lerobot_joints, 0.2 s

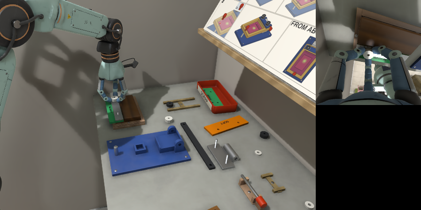R joints -28 10 92 -7 66 153, 440 213 47, 0 0 -100, -54 -84 0, 20, tips 0 -17 146, 16 9 146, -16 9 146. Torso joints 54. Base. Camera 145 -558 523, 45 72 -53, 85 -53 0
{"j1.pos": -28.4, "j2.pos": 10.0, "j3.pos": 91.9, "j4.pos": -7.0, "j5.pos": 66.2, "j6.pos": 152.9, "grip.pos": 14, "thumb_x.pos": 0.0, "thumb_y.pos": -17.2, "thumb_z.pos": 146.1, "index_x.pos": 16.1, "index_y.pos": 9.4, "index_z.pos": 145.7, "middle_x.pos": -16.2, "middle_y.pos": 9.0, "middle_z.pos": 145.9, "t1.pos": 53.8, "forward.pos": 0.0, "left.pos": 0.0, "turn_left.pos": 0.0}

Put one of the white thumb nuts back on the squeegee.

{"j1.pos": -28.6, "j2.pos": 9.9, "j3.pos": 92.2, "j4.pos": -7.6, "j5.pos": 65.8, "j6.pos": 169.4, "grip.pos": 4, "thumb_x.pos": 0.0, "thumb_y.pos": -5.1, "thumb_z.pos": 140.7, "index_x.pos": 2.9, "index_y.pos": 0.6, "index_z.pos": 138.6, "middle_x.pos": -2.0, "middle_y.pos": -0.7, "middle_z.pos": 138.0, "t1.pos": 53.8, "forward.pos": -0.2, "left.pos": -0.1, "turn_left.pos": 0.0}
